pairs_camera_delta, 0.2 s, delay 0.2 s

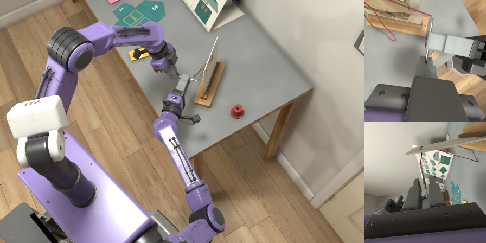R 12 -150 1374, 34 -85 41, 5 45 89, 19. L -30 -170 1383, 36 51 78, -33 85 -41, 3. Base. Camera 2162, -4 -45 -89

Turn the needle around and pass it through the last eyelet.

R: position x=+0 y=+0 z=+0 | L: position x=+0 y=+1 z=+0 rotation rx=-0.1 ry=+0.0 rz=+0.0 grip=-3 | base forward=+0 left=+0 turn_left=+0.0
